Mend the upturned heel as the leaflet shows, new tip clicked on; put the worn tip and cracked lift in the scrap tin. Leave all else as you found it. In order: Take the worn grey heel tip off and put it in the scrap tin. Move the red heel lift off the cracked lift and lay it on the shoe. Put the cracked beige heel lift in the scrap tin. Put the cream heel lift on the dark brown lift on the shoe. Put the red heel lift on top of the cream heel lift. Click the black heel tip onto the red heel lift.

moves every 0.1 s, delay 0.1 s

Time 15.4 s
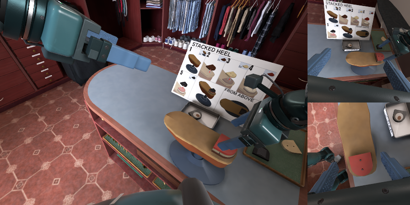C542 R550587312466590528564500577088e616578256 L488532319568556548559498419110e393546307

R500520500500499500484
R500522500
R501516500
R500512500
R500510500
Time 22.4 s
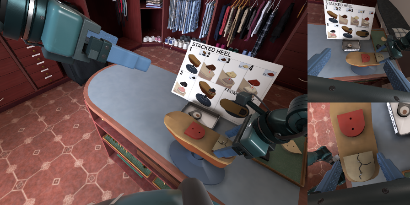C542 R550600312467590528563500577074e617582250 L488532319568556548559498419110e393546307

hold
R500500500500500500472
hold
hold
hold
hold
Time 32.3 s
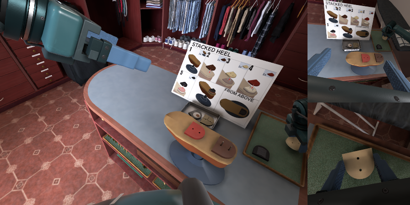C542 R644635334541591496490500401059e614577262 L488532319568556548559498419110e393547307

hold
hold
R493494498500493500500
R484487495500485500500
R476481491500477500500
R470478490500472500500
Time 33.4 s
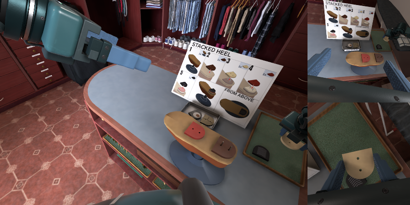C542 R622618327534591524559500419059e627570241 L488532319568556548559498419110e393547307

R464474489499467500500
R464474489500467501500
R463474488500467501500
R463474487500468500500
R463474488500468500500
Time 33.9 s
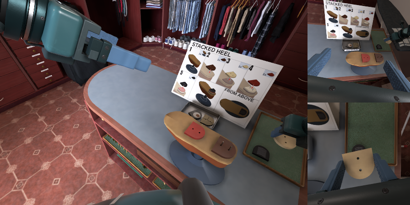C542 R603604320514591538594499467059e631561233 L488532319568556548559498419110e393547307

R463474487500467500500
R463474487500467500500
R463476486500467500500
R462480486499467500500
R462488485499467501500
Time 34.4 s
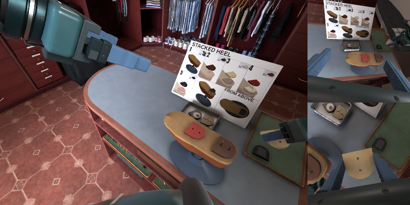C542 R583591313491591540597499526059e632557233 L488532319568556548559498419110e393547307

R461497484500468501500
R463505484500471500500
R467510486500474500500
R476509490500480500500
R484507493500487500500
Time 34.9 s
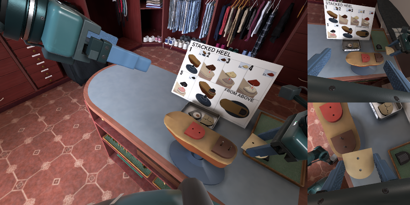C542 R564591305472591529570499572059e630561238 L488532319568556548559498419110e393547307

R492503496500494500500
hold
hold
hold
R491500508500500500500
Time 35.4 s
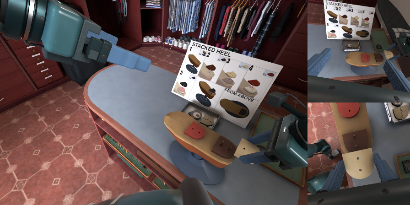C542 R561592303469591526564499577059e630562238 L488532319568556548559498419110e393547307

R482500515
R478500518
R479500517
R486503511
R494506505
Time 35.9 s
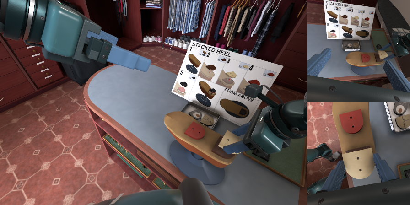C542 R552593311469592526564499577059e623568253 L488532319568556548559498419110e393547307

R498504502
hold
R500500500
hold
hold
R500501500500500499500
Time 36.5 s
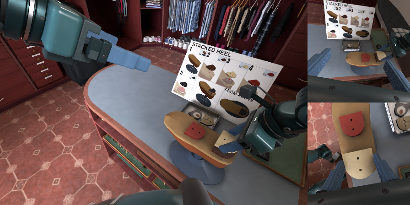C542 R551594311469591526564499577059e623569253 L488532319568556548559498419110e393547307

R500503500
R500503500
R500503500
R501503500
R500503500
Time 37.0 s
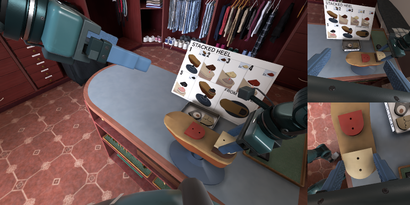C542 R551596311470592526564499577059e623570253 L488532319568556548559498419110e393547307

R500504500
R500505500
R500506500
R500506500
R500506500
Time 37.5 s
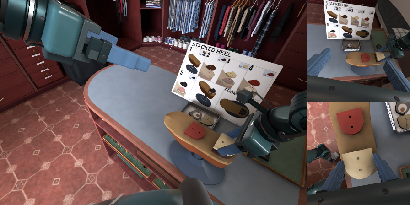C542 R551598311470592526564499577059e623571252 L488532319568556548559498419110e393547307

R500505500
R500504500
R500504500
hold
R500500500
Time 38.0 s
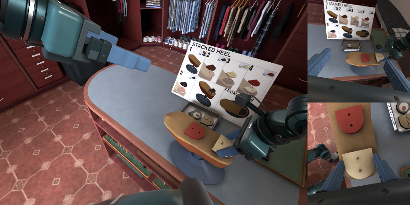C542 R551600312470592526564499577059e623571251 L488532319568556548559498419110e393547307

hold
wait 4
R500500500500500500514
R500500500500500500510
hold
hold
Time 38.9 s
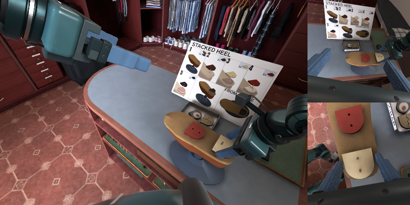C542 R551600312470592526564499577069e623571251 L488532319568556548559498419110e393547307

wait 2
R500486500
R498474502500499500510
R484476513501499501500
R470487524501500502514
R463496530501500502500
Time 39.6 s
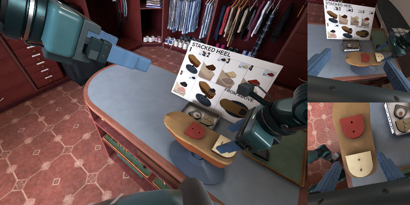C542 R547592315469591527563499578083e618571261 L488532319568556548559498419110e393547307

R464499530501500502500
R472500523501500502500
R481500516
R490500508
R497501502500499501503
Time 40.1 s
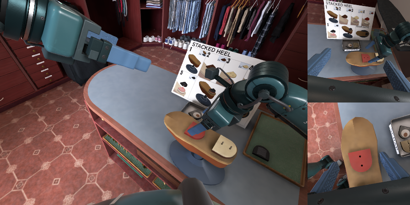C542 R532592327466590528563500578085e607572274 L488532319568556548559498419110e393547307

hold
R501500500
hold
hold
R500511501500501500485
R500521501500501500483
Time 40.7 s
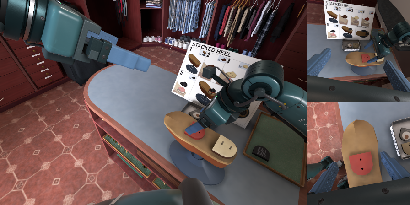C542 R532592327465590528563500578088e607573273 L488532319568556548559498419110e393547307

R500522501
R500516500
R500512500
R500510500
hold
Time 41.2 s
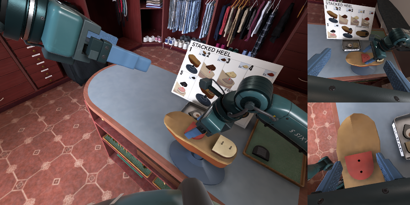C542 R532601327466590528563500578071e608577270 L488532319568556548559498419110e393547307

R500502500
hold
R500500500500500500472
hold
hold
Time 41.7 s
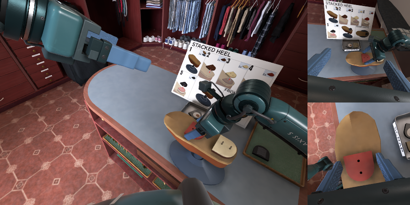C542 R532602328466590528563500577062e608577270 L488532319568556548559498419110e393547307

hold
hold
hold
R500498500
R500494500
R500489500
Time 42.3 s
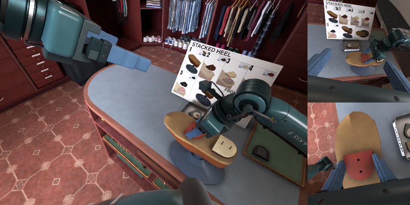C542 R532601328466590528563500577057e608577271 L488532319568556548559498419110e393547307

R500484500
R500481500
R500482500
R500487499
R500494500
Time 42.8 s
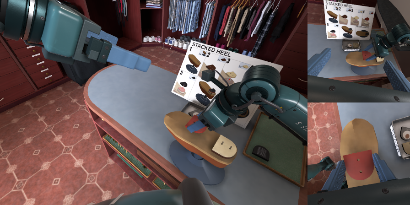C542 R532593327466590528563500578057e607573273 L488532319568556548559498419110e393547307

hold
hold
hold
R508496493
R518492485
R527490477
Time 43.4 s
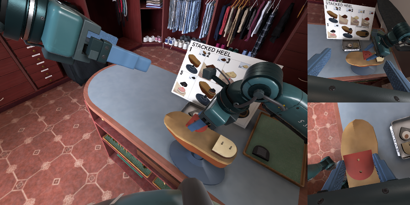C542 R534591326466590528563500577057e611572270 L488532319568556548559498419110e393547307

R533490472500500499500
R537495468
R538501467
R534507471500500500500
R528510476
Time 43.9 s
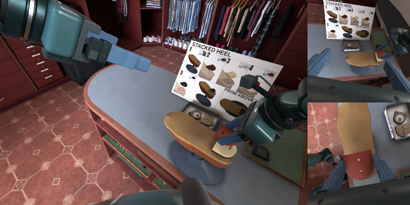C542 R552589310466590528563499577057e626566248 L488532319568556548559498419110e393547307

R521509483
R514506489
R507503494
hold
hold
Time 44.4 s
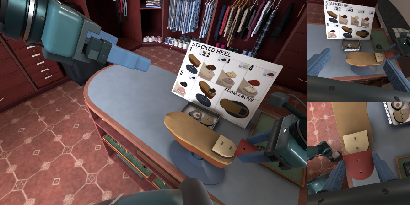C542 R560592303466590528563499577057e630562237 L488532319568556548559498419110e393547307

hold
R491500508
R482500516
R477500519
R479500518501500499500
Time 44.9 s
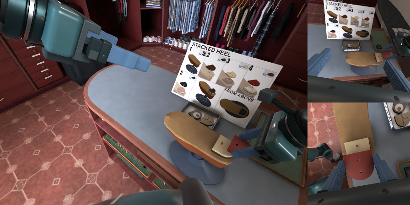C542 R554592309466590528563499577057e626567246 L488532319568556548559498419110e393547307

R486503512
R494506506
hold
hold
hold
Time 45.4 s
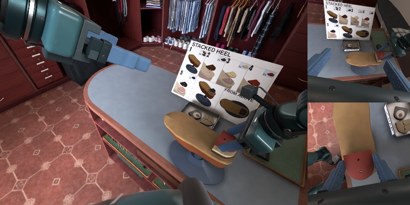C542 R551594312467590529563498577057e623570252 L488532319568556548559498419110e393547307

hold
R500502499
R499503499
R499503500500500501500
R500503500
R501503500
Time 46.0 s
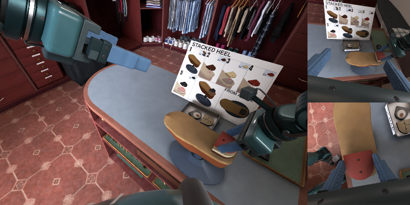C542 R550595312466590529563499577057e623570251 L488532319568556548559498419110e393547307

R500503500
R500504500
R500505500
R500506500
R500505500
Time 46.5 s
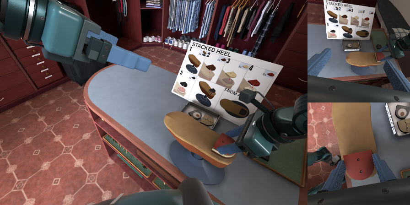C542 R550598312466590529563499577057e623571250 L488532319568556548559498419110e393547307

R500503500
hold
hold
R500501500500500500514
R500501500500500500510
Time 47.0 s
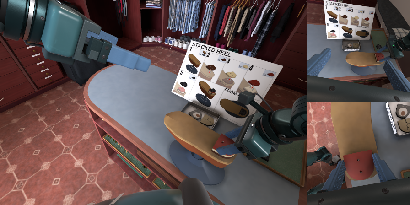C542 R550598312466590529563499577062e623571249 L488532319568556548559498419110e393547307

hold
hold
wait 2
R501486500
R505475501500500499503
R523480503
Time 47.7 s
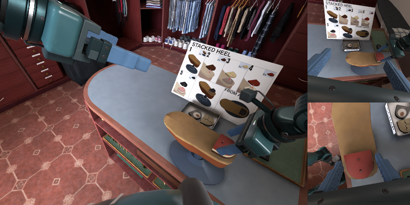C542 R551593312467590529563498577067e624569251 L488532319568556548559498419110e393547307

R542493505499499500507
R554502507499499500500
R557508509499499499503
R553519512499499499500
R547530515499499499500
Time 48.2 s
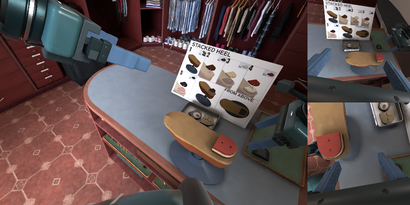C542 R577595317467591527562499579077e630562237 L488532319568556548559498419110e393547307

R542539516499499499500
R538543517499499499505
R535545518499499499500
R534545518
R532541515500499498500
